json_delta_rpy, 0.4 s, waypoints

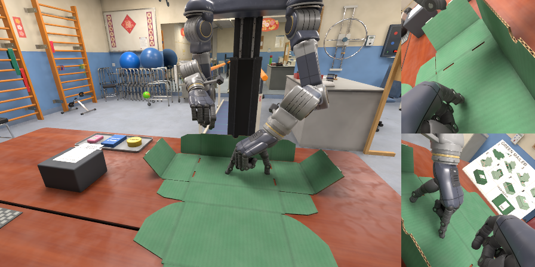R 425 -98 822, 20 9 -97, 84 49 22, 29, tips 16 16 107, 16 78 108, 6 44 74, -10 40 66, -21 39 59. L 503 41 727, 1 3 -100, -19 98 3, 70, tips 16 9 123, 16 -108 123, 6 -44 74, -10 -40 66, -22 -39 60. Base. Camera 1011 24 1052, -90 -22 -38, -24 97 -2

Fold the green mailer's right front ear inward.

{"right": {"position": {"x": -30.9, "y": -40.2, "z": 1.2}, "rotation": {"roll": -2.0, "pitch": 4.5, "yaw": 16.4}, "thumb": {"thumb_x": 0.2, "thumb_y": -0.2, "thumb_z": 0.2}, "index": {"index_x": -0.1, "index_y": 0.3, "index_z": 0.2}, "middle": {"middle_x": -0.1, "middle_y": 0.0, "middle_z": -0.5}, "ring": {"ring_x": -0.1, "ring_y": 0.0, "ring_z": -0.4}, "little": {"little_x": 0.3, "little_y": 0.0, "little_z": 0.0}}, "left": {"position": {"x": -5.5, "y": 2.3, "z": -16.4}, "rotation": {"roll": 1.3, "pitch": 1.2, "yaw": -0.3}, "grip": 0.69, "thumb": {"thumb_x": 2.5, "thumb_y": -1.2, "thumb_z": -0.2}, "index": {"index_x": 2.7, "index_y": 2.7, "index_z": 0.8}, "middle": {"middle_x": 0.0, "middle_y": 0.2, "middle_z": -0.8}, "ring": {"ring_x": 0.0, "ring_y": 0.1, "ring_z": 0.0}, "little": {"little_x": 0.1, "little_y": 0.0, "little_z": 0.1}}}
